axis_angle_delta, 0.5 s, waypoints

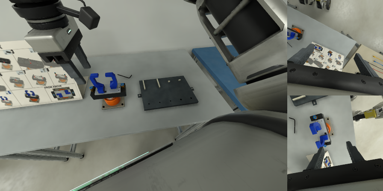R 382 50 267, 0 0 -100, -96 27 0, 60. L 325 393 495, 0 0 -100, 0 100 0, 110. Base. Head -23 54. Camera 107 -28 458, 54 -23 -81, -39 -92 0

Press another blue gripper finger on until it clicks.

done
